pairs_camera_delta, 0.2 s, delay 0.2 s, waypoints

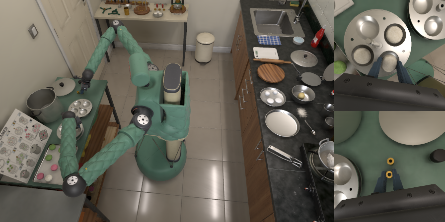R -735 -167 1981, -47 60 65, -17 -78 60, 17. L -677 128 1701, -15 41 90, 78 -51 37, 40. Base. Camera 2274, -2 -60 -80

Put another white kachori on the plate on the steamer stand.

R: position x=+0 y=+0 z=+1 rotation rx=+0.3 ry=+0.1 rz=+0.0 grip=-17 | L: position x=+3 y=+8 z=+8 grip=+18 | base forward=+0 left=+0 turn_left=+0.0
